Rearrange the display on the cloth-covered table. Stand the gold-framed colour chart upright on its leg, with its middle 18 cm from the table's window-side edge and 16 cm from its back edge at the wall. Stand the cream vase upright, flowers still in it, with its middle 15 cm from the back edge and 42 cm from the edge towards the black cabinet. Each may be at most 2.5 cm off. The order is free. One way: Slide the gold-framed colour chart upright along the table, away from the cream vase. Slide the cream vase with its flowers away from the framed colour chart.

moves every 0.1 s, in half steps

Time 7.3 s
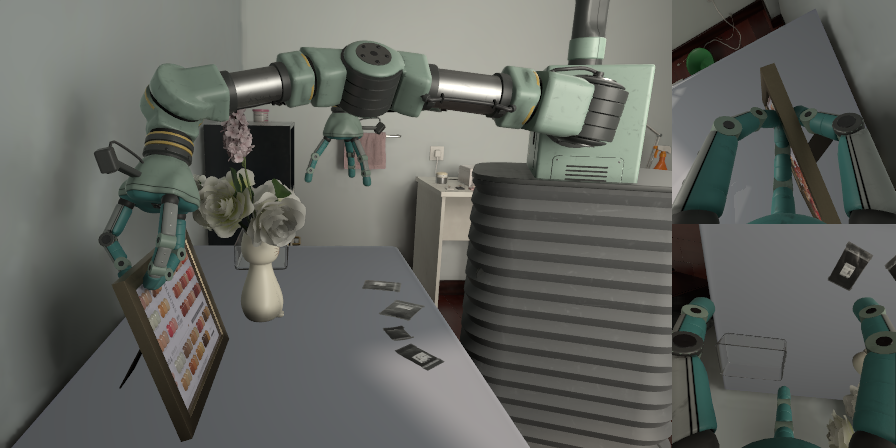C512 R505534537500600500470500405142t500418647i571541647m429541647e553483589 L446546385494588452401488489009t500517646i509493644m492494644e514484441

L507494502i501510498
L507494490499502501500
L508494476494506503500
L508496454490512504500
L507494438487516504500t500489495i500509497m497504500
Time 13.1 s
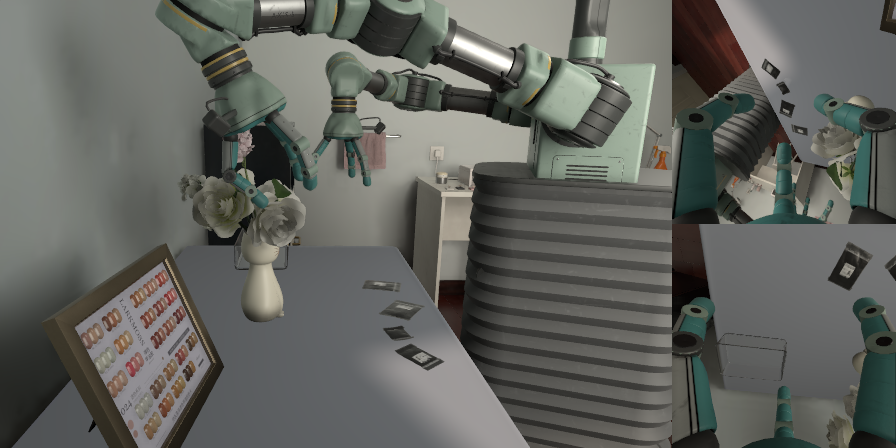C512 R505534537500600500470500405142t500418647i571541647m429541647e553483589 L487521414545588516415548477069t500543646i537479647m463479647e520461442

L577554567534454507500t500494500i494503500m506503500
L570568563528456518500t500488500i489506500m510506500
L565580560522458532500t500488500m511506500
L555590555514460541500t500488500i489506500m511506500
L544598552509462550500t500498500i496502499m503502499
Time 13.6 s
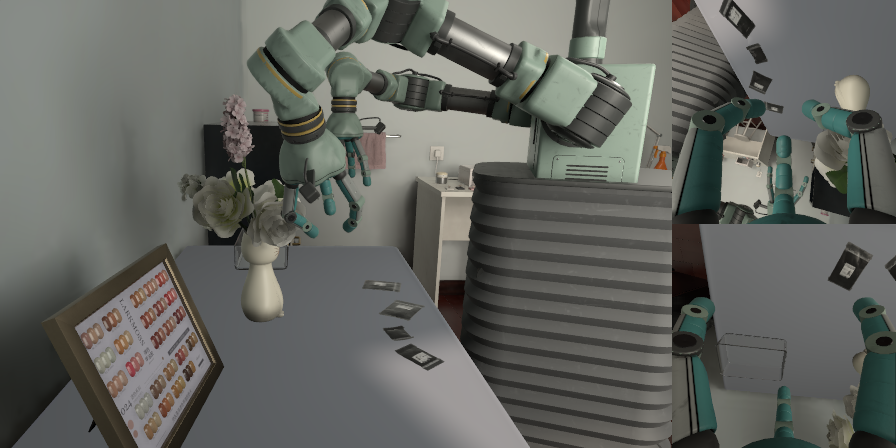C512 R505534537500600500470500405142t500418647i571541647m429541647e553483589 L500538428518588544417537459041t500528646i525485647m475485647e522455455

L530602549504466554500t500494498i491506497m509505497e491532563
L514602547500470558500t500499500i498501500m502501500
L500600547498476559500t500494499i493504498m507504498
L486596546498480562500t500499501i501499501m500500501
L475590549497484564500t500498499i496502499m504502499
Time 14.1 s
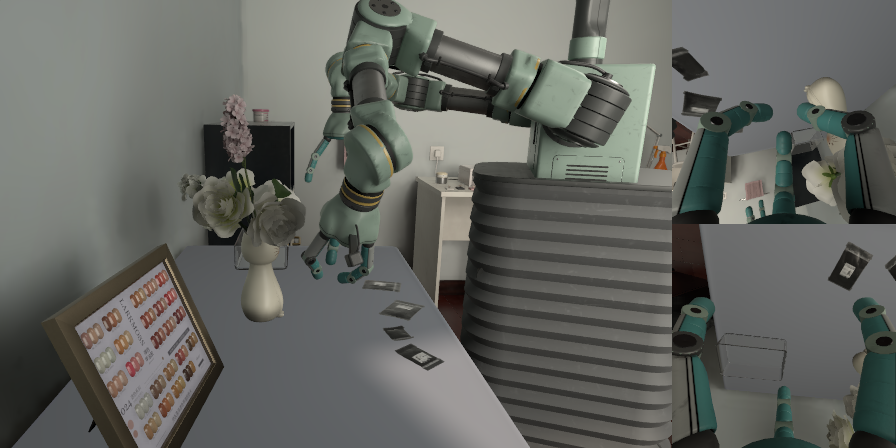C512 R505534537500600500470500405142t500418647i571541647m429541647e553483588 L500559438475586545417505444030t500524646i519489645m480489645e519463465

L466584549495486565500t500493498i491505497m509505497e477586516
L460574548495490565500t500501501i502499501m498499501e479614531
L459566544497492564500e483628541
L466550537499496554500e493628545
L475534526497498541500e500604541
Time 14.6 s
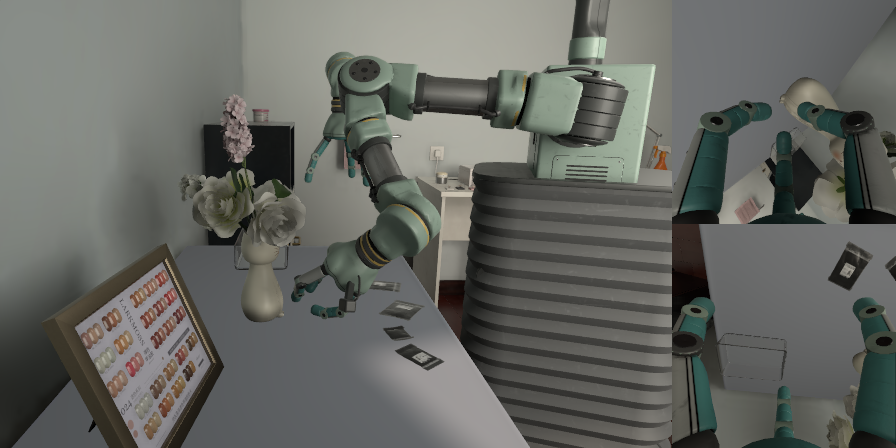C512 R505534537500600500470500405142t500418647i571541647m429541647e553483588 L490576448434564540429465438032t500525647i520488646m479488646e515486471

L487516515499500525500e504566527
hold
hold
hold
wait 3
L501498499
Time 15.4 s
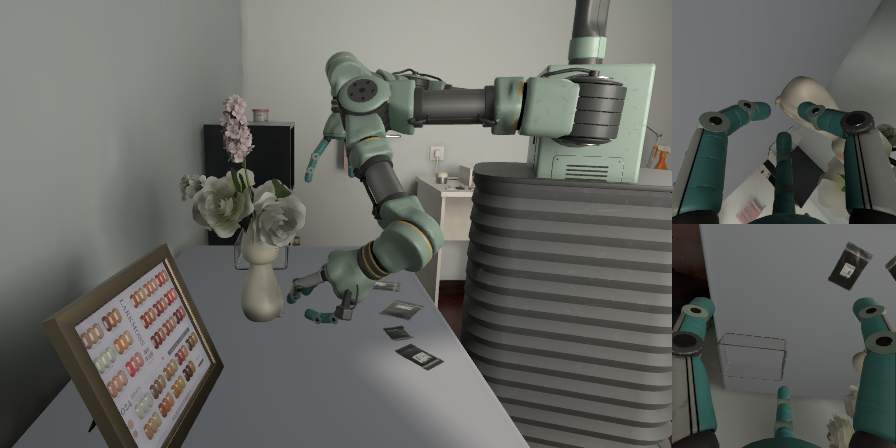C512 R505534537500600500470500405142t500418647i571541647m429541647e553483588 L489578450429558539432459439033t500525647i521488646m479488646e516494474

L499498499
hold
hold
L503496500
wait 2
L497498503
L490502507e508518531
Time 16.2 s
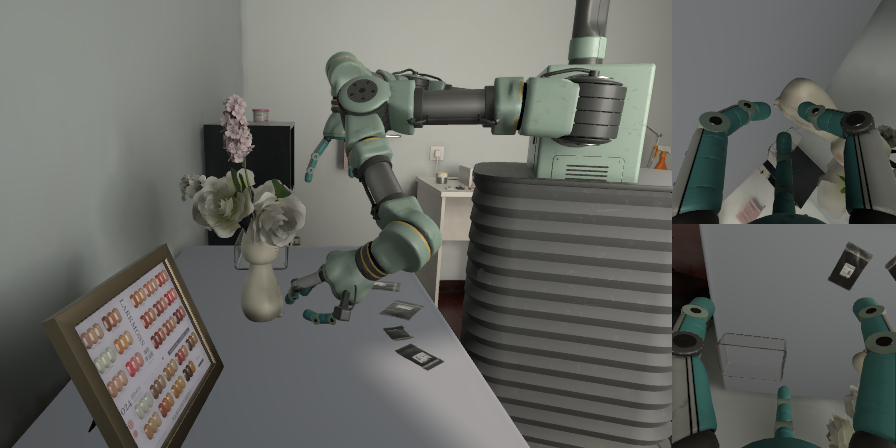C512 R505534537500600500470500405142t500418647i571541647m429541647e553483588 L488578449429558539432459439033t500525647i521488646m479488646e516494474

L483506514e513530546
L478508518e518540557
L475508518500498500500e518536551
L475506518e517530541
L480506514
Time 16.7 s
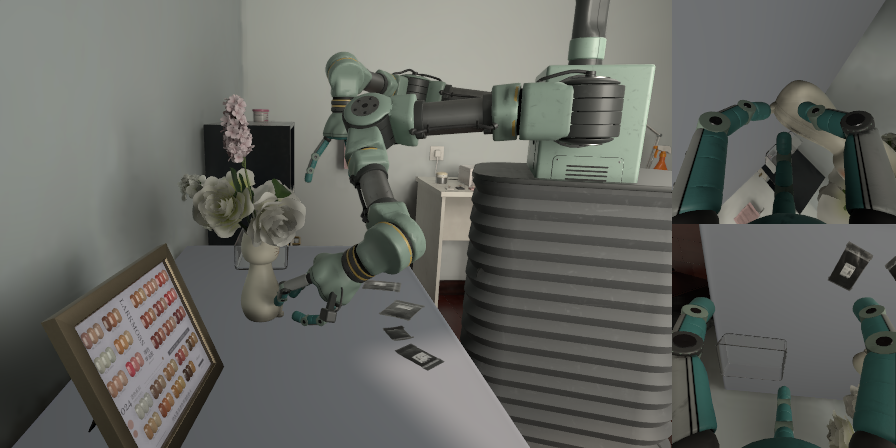C512 R505534537500600500470500405142t500418647i571541647m429541647e553483588 L482580453429559539433460438033t500525647i521488646m479488646e519501483

L486502511
L490500507
L494498505
L496496504
L496496504
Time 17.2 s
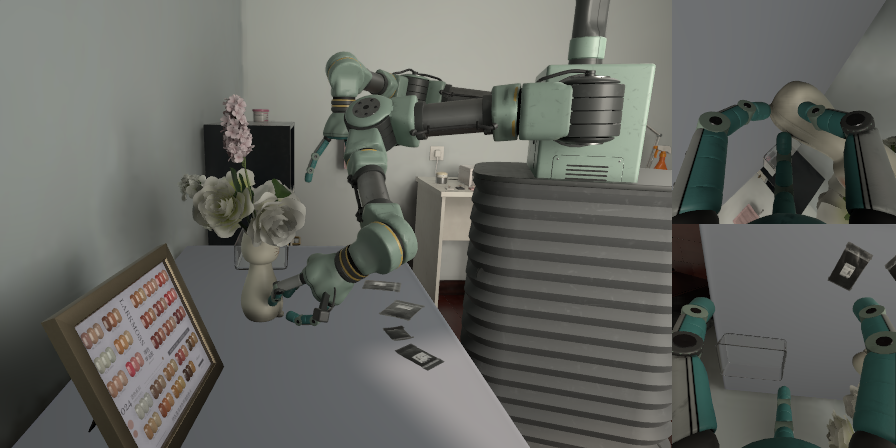C512 R505534537500600500470500405142t500418647i571541647m429541647e553483588 L480581454429559539433460438033t500525647i521488646m479488646e520502485

L496496504
L494496505
L491496508
L487498510
L481498512
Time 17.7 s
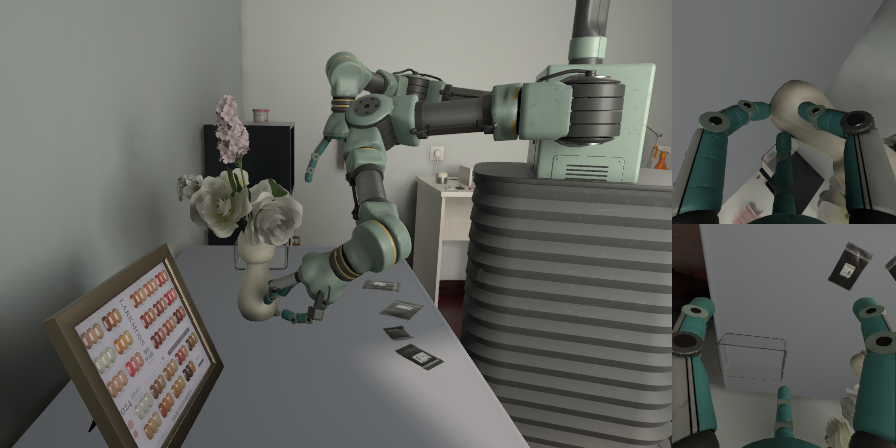C512 R505534537500600500470500405142t500418647i571541647m429541647e553483589 L478581456429559539433460438033t500525647i521488646m479487646e520502487

L477498514
L476496515
L478496515
L484496512
L488498508
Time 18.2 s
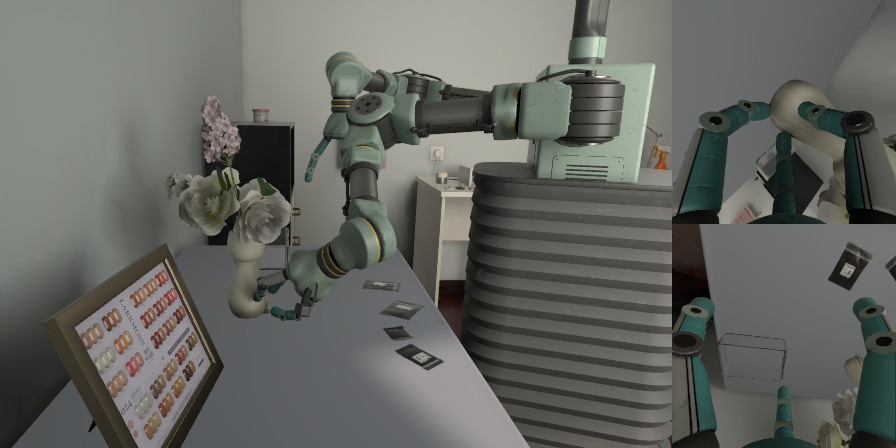C512 R505534537500600500470500405142t500418647i571541647m429541647e553483588 L472581459429559539433460438034t500525647i521488646m479487646e521501489

L496498504
hold
hold
L499498501m500500501
L496498504
L488496508t500499500
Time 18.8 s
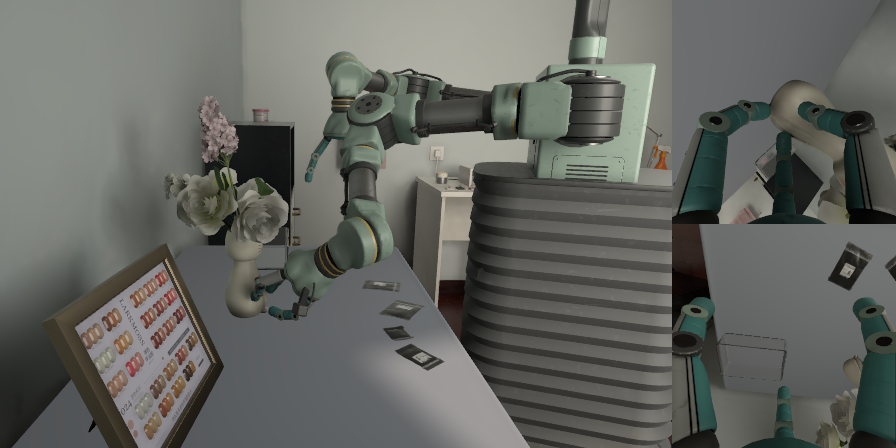C512 R505534537500600500470500405142t500418647i571541647m429541647e553483588 L471581459429559539433460438034t500525647i521488646m478487647e521501489

L483496511
L477496514e499490499
L473496518e499490499
L465496522m500501499e501492504
L461496526
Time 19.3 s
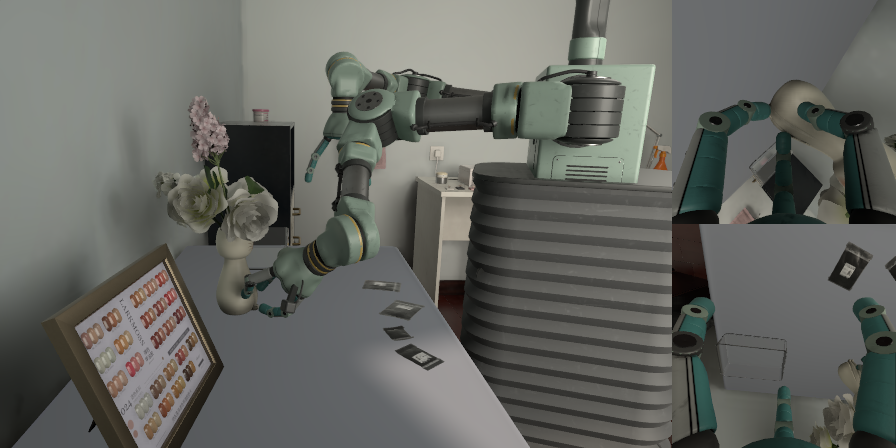C512 R505534537500600500470500405142t500418647i571541647m429541647e553483588 L466581462429559539433460438033t500525647i521488646m478487647e521499490

L458496526
L458498526
L461498523t500500499
L465498522
L473498518
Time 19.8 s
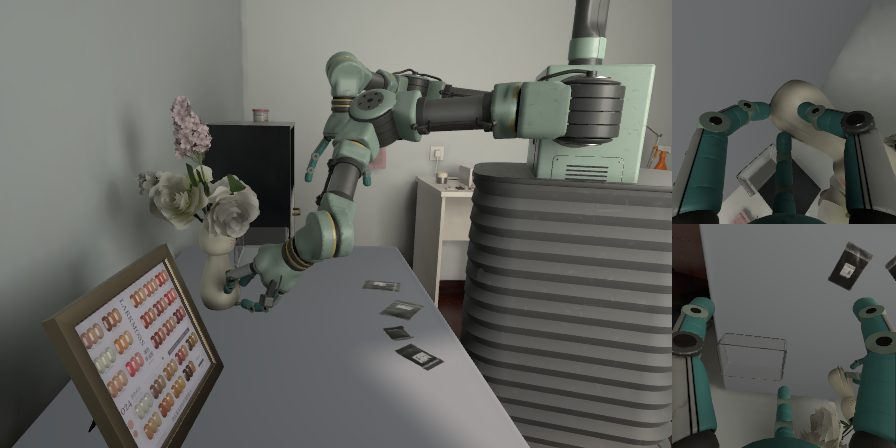C512 R505534537500600500470500405142t500418647i571541647m429541647e553483588 L457581467429559539433460438033t500525646i521488646m478487646e522499491

L478496515e497498494
L484496509
L488496508
Lt500500501
hold
